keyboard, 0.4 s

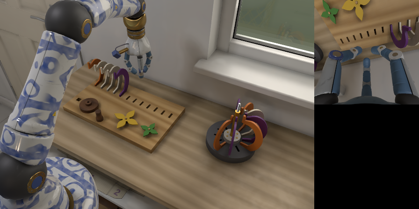R -76 632 865, 2 100 0, -21 1 98, 25, tips 0 -20 147, 18 10 147, -17 10 146. Base. Camera 816, -1 68 73, 100 2 0

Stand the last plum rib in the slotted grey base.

> a61 w54 q33 x1
